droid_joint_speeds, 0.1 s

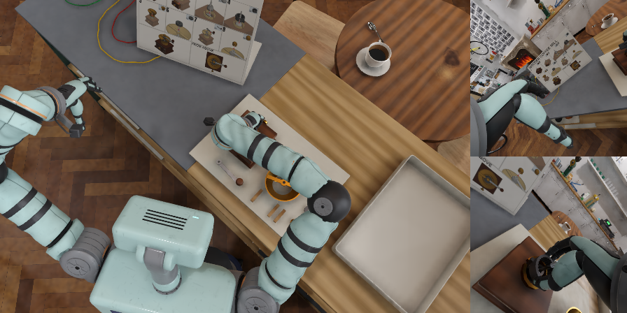R joints 147 54 -107 103 -120 100 -107, 573 -108 120, -1 0 -100, 86 -50 -1, 40, tips 13 13 104, 18 66 105, 3 66 105. L joints 153 83 -69 95 160 -143 105, 445 247 371, 0 0 -100, -100 0 0, 81, tips 13 10 103, 18 -89 104, 3 -90 105. Torso joints 105. Base. Camera 184 -149 1073, 30 6 -95, 22 -98 0

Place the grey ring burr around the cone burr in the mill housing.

[-0.12, 0.02, 0.07, -0.21, 0.25, -0.01, -0.23, 0.68, 0.000, 0.000, 0.000, 0.000, 0.000, 0.000, 0.000, 0.000, 0.000, 0.00, -0.01, 0.00, 0.00, 0.00, 0.00, 0.00, 0.00, 0.000, 0.000, 0.000, 0.000, 0.000, 0.000, 0.000, 0.000, 0.000, 0.000, 0.000, 0.000, 0.00]
